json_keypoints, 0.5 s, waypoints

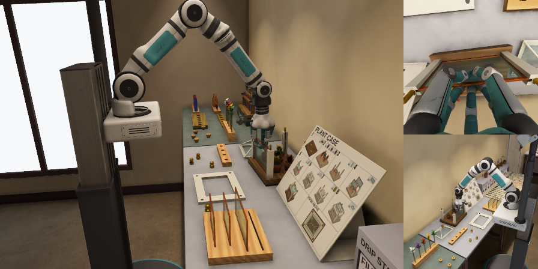R 602 26 953, 4 0 -100, 88 48 4, 1, tips 0 -13 144, 10 -8 144, 8 6 148, -1 3 148, -8 -2 148. Base. Camera 158 -1187 1430, 14 94 -31, 99 -16 -5
{"arm": {"points": [597.2, 26.0, 1072.4, 592.6, 21.2, 952.2, 611.3, 31.3, 952.9], "thumb": [0.0, -12.8, 144.1], "index": [9.5, -7.8, 144.3], "middle": [7.5, 6.2, 147.6], "ring": [-0.6, 3.4, 148.2], "little": [-7.6, -1.7, 148.1]}, "base": [0.0, 0.0, 0.000]}

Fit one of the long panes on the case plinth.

{"arm": {"points": [597.1, 25.8, 1072.5, 591.5, 20.5, 952.2, 612.3, 31.8, 953.1], "thumb": [0.0, -14.0, 144.2], "index": [10.6, -7.8, 144.4], "middle": [7.8, 7.4, 147.8], "ring": [-1.7, 4.7, 146.4], "little": [-8.8, -1.7, 147.2]}}
